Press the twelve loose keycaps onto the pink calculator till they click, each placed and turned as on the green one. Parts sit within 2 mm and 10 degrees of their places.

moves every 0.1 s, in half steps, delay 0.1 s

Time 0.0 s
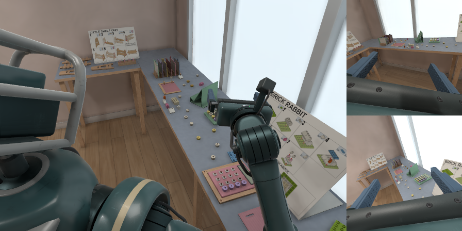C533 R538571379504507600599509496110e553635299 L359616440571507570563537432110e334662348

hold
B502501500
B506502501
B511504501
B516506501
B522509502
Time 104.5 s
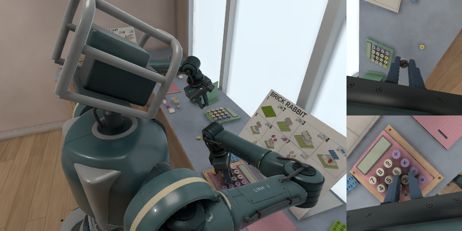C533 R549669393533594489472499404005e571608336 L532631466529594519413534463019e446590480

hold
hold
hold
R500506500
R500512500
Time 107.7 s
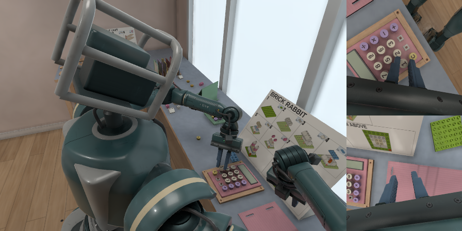C533 R583651356528594517562496422031e569596271 L543668407482593467412500547019e488612462

L500514500
L500508500
L500504500500500500510
L500502500500500500506
hold
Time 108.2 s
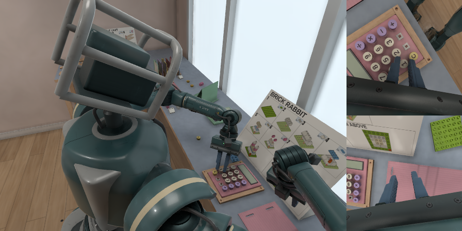C533 R583651356528595517562496422031e569596271 L543671407482593467412500548024e488613462

hold
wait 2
L500496500
L500492500
L500492498
L498494494
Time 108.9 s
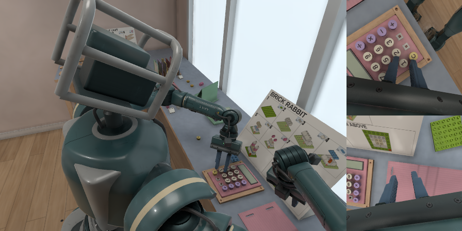C533 R583651356528595517562496422031e569596271 L543670407482593467412500548025e488612462

hold
hold
L500500500500500500476
hold
hold
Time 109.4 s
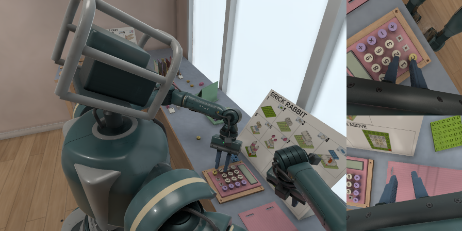C533 R583651356528595517562496422031e569596271 L543670406482593467412500548017e488612462

hold
hold
hold
L500502500
L500508500
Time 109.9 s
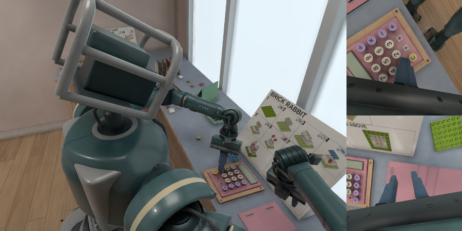C533 R583651356528595517562496422031e569596271 L543670406482593467412500548000e488612462

L500514500
L500516500
L498520500
L498524500
L496526502
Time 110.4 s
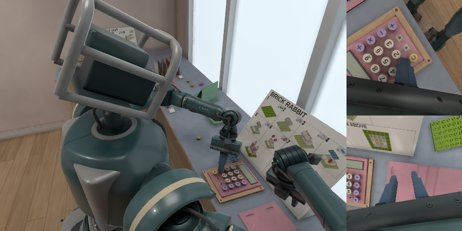C533 R583651356528594517562496422031e569596271 L543671406482593467412500548000e488613461

R502502500 L496528502
hold
hold
R512504493 L498498502502498502500
R525506483 L498472508506492502500
R543506468502500500500 L493460526512470503500
